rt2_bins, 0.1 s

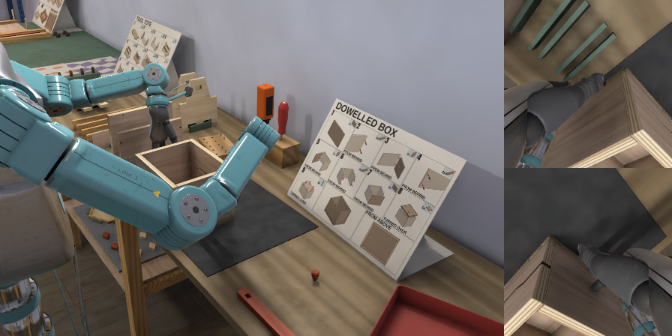R 476 -100 128, -10 93 -36, -27 -37 -89, 0, tips 63 92 85, 29 112 120, 6 101 131. L 479 98 128, -13 -92 -36, 27 -38 88, 23, tips 69 -88 87, 31 -121 115, 6 -130 121. Base. Camera -76 -989 739, 53 70 -48, 80 -60 1

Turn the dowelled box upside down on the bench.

0 129 133 128 128 128 126 193 128 128 128 128 128 128 128 131 126 128 122 128 128 128 128 194 128 128 128 128 128 128 128 128 128 128 128 128
